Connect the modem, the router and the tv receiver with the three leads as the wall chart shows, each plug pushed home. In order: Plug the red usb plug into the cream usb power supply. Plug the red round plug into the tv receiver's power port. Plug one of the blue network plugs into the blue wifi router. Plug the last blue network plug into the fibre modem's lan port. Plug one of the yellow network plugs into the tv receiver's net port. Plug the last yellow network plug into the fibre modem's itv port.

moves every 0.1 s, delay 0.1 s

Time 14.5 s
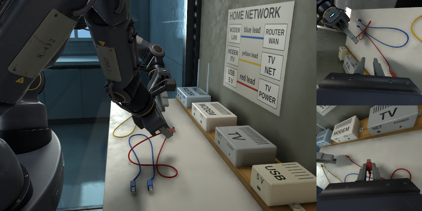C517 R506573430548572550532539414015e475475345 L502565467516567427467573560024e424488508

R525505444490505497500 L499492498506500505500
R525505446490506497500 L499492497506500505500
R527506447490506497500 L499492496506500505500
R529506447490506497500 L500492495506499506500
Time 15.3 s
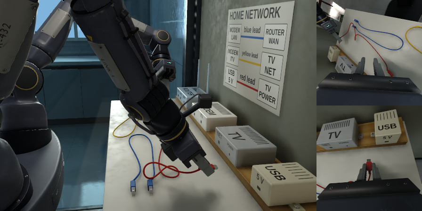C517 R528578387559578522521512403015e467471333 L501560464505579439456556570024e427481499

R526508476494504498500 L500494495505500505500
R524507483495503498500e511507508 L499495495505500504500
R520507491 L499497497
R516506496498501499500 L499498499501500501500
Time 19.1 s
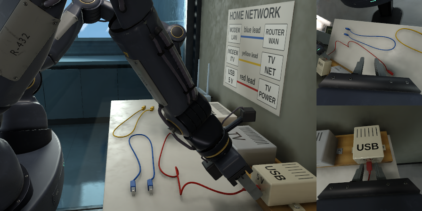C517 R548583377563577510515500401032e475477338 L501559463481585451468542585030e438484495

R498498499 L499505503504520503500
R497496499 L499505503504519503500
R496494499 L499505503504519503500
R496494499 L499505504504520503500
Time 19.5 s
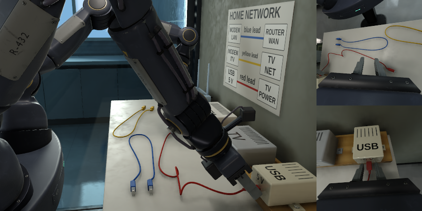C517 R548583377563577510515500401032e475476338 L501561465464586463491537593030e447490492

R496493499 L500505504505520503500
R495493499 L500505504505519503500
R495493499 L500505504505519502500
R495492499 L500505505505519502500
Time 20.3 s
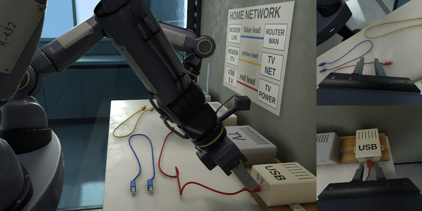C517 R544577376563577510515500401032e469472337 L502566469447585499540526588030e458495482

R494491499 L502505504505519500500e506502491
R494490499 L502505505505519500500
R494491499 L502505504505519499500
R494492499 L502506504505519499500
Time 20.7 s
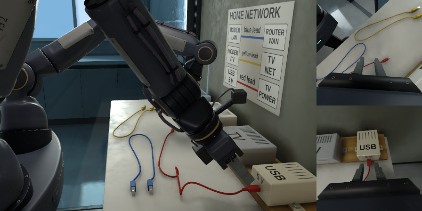C517 R542574376563577510515500401032e466469337 L503568470449584520563520575030e461496479

R494492499 L502504504506519499500
R494492499 L502505504506520499500
R495493500 L503505504505520498500
R495493500 L503505504504519498500
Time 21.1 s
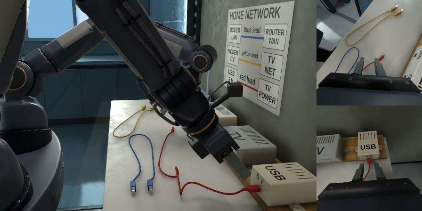C517 R540571375563577510515500401032e462467336 L504571472458582539581515556030e461494476

R495493500 L503505503504519498500
R495493499 L503505502505519497500
R496494499 L503505502505519497500
R496495499 L504505503504519497500e495495502
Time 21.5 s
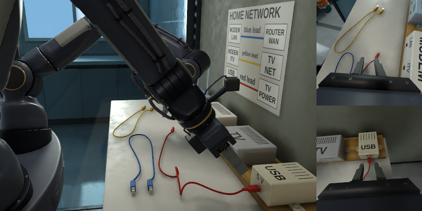C517 R538568375563577510515500401032e460466335 L506573473474580554594509533030e459491474

R496495500 L504505502504520497500e494495504
R496494500 L503506501504520496500
R496494500 L503506501503520496500
R497495499 L503505501503518496500
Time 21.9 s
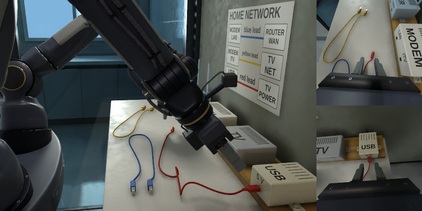C517 R537566375563577510515500401032e458465334 L508576474493577563600504506030e457489475

R498498500 L501502501502511498500
hold
L500499500
R499499500
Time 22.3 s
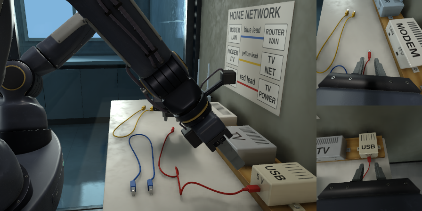C517 R537565375563577510515500401032e457465334 L509577475507575565599501489030e455486475

L499501501
L500506507
L501513514
L501517518
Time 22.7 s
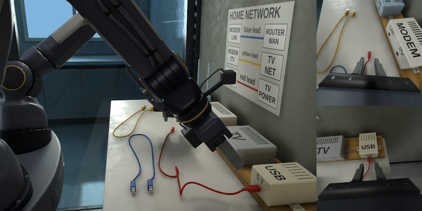C517 R537565375563577510515500401032e457465334 L509578476507575565599501489030e456487476

L501518517
L501517514
L501515509
L500513506
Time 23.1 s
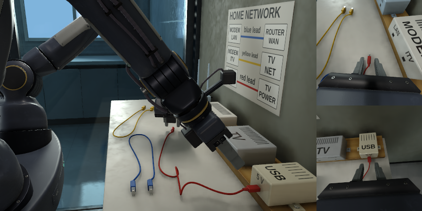C517 R537565375563577510515500401032e457465334 L510586482507575565599501489030e457491478

L499510503
L499505501
L499501500
hold
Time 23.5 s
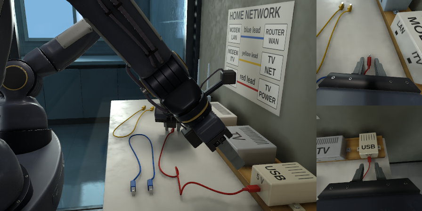C517 R537565375563577510515500401032e457465334 L510590484507575565599501489030e459493479

L499499500500500499470
hold
hold
hold
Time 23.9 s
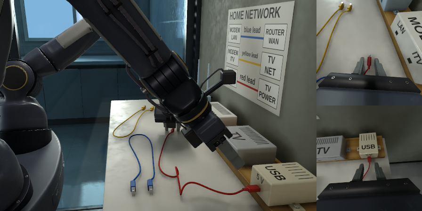C517 R537565375563577510515500401032e457465334 L510590484507575565599500489028e459493479

L499500500
hold
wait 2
L499490498500502500500
L500480494500505500500e492490502
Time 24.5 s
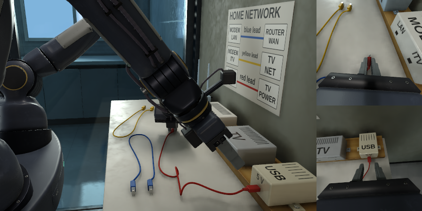C517 R537565375563577510515500401032e457465334 L510590484507575565599500489010e459493479

L502472486500510500500
L503472478500515500500
L506475469500519500500
L506481465500520500500
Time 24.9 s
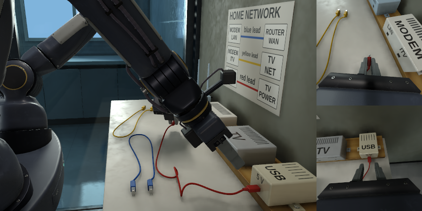C517 R537565375563577510515500401032e457464334 L511581479516575564597500476010e454487478

L507486461500521500500
L507489459500521500500
L507493458500521500500e501498492
L508495457500521500500
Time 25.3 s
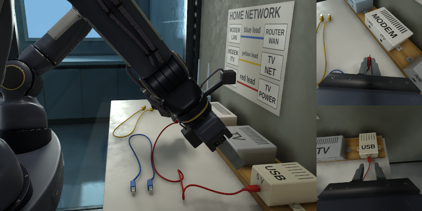C517 R537565375563577510515500401032e457465334 L514575463533575557586500449010e452482474

L509498457500520500500
L510499458500520500500
L511501458499521500500
L512503458499521500500
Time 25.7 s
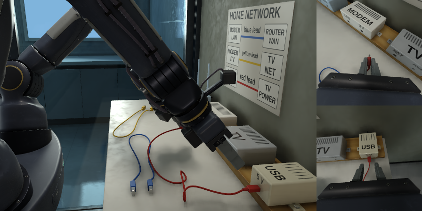C517 R537565375563577510515500401032e457465334 L518574446548575545568501427010e453482470

L514504459500521500500e511509493
L515505460500521500500e512511493
L517508463499520499500e512512494
L520509465499520499500e513514494
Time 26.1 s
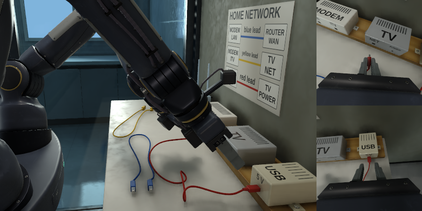C517 R537565375563577510515500401032e457465334 L524575429559576529543501410010e457485466

L522510472500518500500e513515497
L522509480500515500500
L520509489499510500500
L516507496499505499500
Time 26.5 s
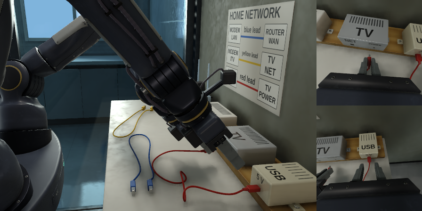C517 R537565375563577510515500401032e457465334 L533580417564576513519501402010e462490464

L509504500500502499500
hold
L499499500
hold
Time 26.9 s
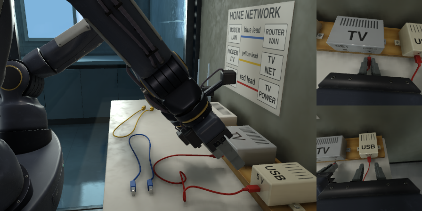C517 R537565375563577510515500401032e457465334 L537582416565575510514500401010e464493464

L500499500
L502499501
L504499502500500499500
L506499502
L506499502
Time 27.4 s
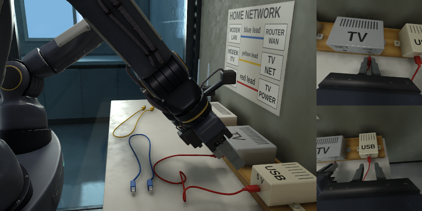C517 R537565375563577510515500401032e457465334 L539582416565575510514500401010e465493464

L506499501
L507499501
L508499501
L509499502
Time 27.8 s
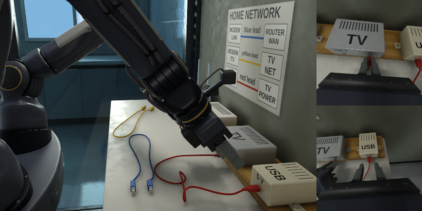C517 R537565375563577510515500401032e457465334 L541582416565575510515500401010e465494464

hold
hold
L501499500
L498499500
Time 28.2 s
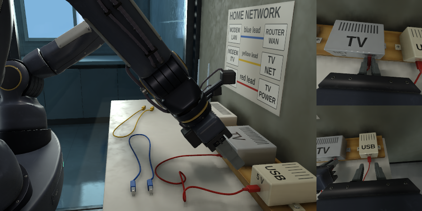C517 R537565375563577510515500401032e457465334 L542582416565575510514500401010e465495464

L497499500
hold
hold
R493498500501494496492 L498499500500500500521
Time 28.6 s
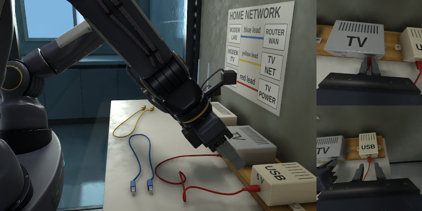C517 R537565375563577510515500401032e457465334 L542582416566575510514500401010e465494464

R487498501502487492500e494501482
R483498502503483491500e493504472 L499499500
R482498503503481492500e494507468
R480498504502480494500e493508467
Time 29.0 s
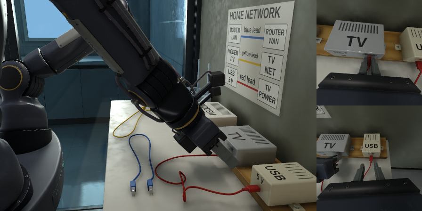C517 R533565375567571521529500404024e454465327 L542582416566575510514500401010e465495464

R479499504502479495500 L499498500
R478500504502479497500 L495493500
R478501503501479498500 L490486501
R477500503501479499500 L485479502
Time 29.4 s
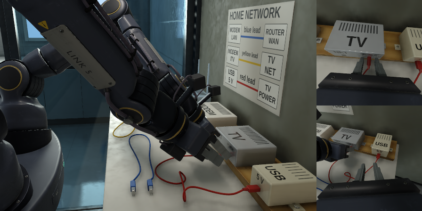C517 R525565377563566542555500417024e451469313 L542581416566575510514500401031e465494464

R477501503500479500500 L482477505e486485510
R477502503499479500500 L479475509
R478502503498479501500 L477476513
R477503503498479502500 L477478516
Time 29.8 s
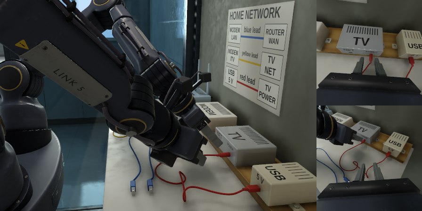C517 R516565378548566558577500436024e447476299 L535572418566575510514500401031e459487468

R477504503497479502500 L479483518499498500500
R477505502496480502500 L487490513488487499500
R478506502495481502500 L495496506476474497500
R478508501494481502500 L499499501469465496500
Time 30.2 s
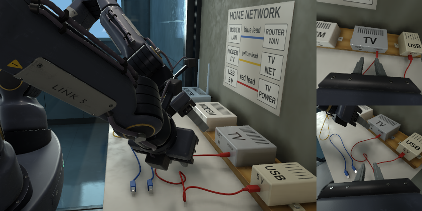C517 R506567379528569566592500461024e447482292 L527565424566575510521494402031e450480473

R479509501494480502500e510508497 L499500499469463495500e504506504
R480510501494480501500e513510497 L499499500468463495500
R483512500494481501500 L499500501468463495500
R485515500493481500500 L499499501467463495500
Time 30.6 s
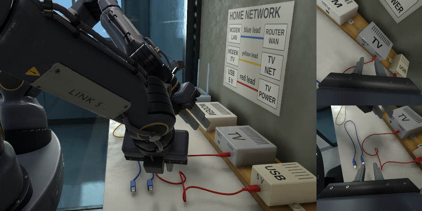C517 R498571379508575566599500488024e450485291 L527565424566575510561454436031e451482475

R489516500493481500500 L499500500467463495500
R494511500495487500500 L499499501468464496500
L499499501468463496500
L499499501467462495500e503507505
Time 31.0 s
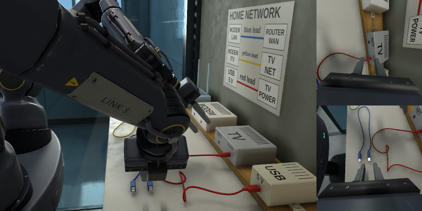C517 R494577379492580559599500513024e457488292 L527565424566575509575434499031e451483476

L499499500468463495500
L499500500467463495500
L499499500468464495500
L499500500468464495500e503507506
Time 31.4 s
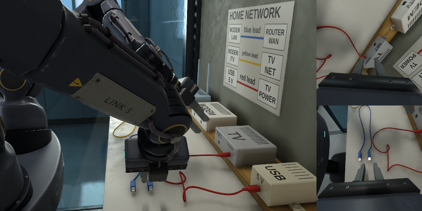C517 R494577379492581558599500513024e457488293 L527565424565575510553445564031e452485478

L499499501468464495500
L499500501468464496500
L499499500468463496500
L499499500467462495500e504508505
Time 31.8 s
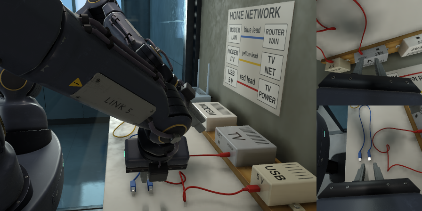C517 R494577379492581558599500513024e457488293 L527565424566575509508481598031e453487480

L499499500469464495500
L499500501479477497500
hold
hold
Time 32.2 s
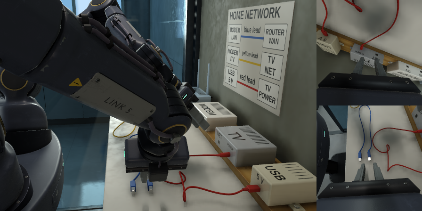C517 R494577379492581558599500513024e457488293 L527565424565575509463521590031e454490482

hold
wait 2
L498499501
hold
hold
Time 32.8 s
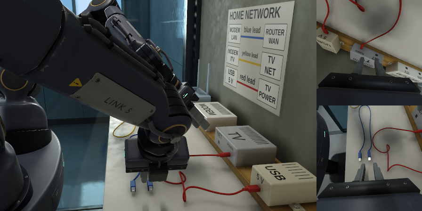C517 R494577379492581558599500513024e457488293 L527565424565575509462522590031e454490482

L499500501
hold
R499500501
R498506506
R497514512
R497518515
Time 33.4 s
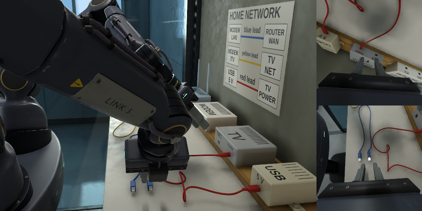C517 R494578379492581558599500513024e458489293 L527565424565575509462522590031e454490482

R498519514500499499500
R498518512
R498516509
R498512505
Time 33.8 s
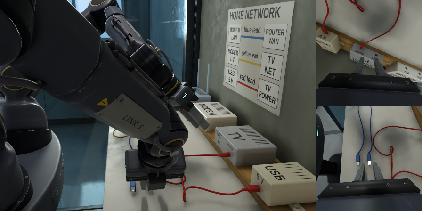C517 R493586385492581558599500514024e466493296 L527565424565575509462522590031e454490482

R498509503
R499505501e505506499
hold
hold
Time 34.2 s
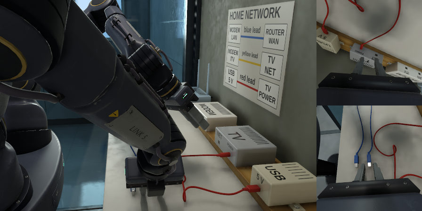C517 R493590387492581558599500514024e470495297 L527565424565575509462522590031e454489482

R499500500500500500476
hold
hold
hold
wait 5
